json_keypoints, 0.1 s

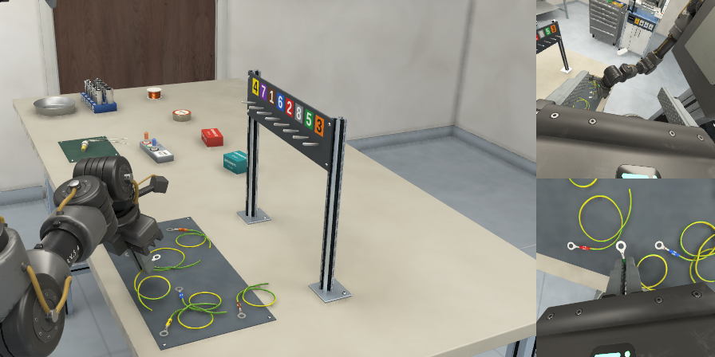R 469 -51 40, 38 10 -92, 26 -97 0, 4. L 389 195 469, -8 -94 -34, -100 7 5, 110. Camera -66 -967 666, 61 68 -40, 75 -66 3
{"right": {"points": [423.7, -62.7, 150.9, 465.9, -39.2, 40.4, 472.1, -62.7, 40.4]}, "left": {"points": [398.7, 307.6, 509.5, 323.9, 199.8, 472.2, 453.4, 190.3, 466.3]}}

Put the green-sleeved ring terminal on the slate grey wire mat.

{"right": {"points": [426.6, -62.6, 136.7, 465.3, -42.5, 24.4, 470.5, -61.8, 24.5]}, "left": {"points": [399.0, 307.5, 509.5, 324.1, 199.6, 472.2, 453.6, 190.1, 466.3]}}
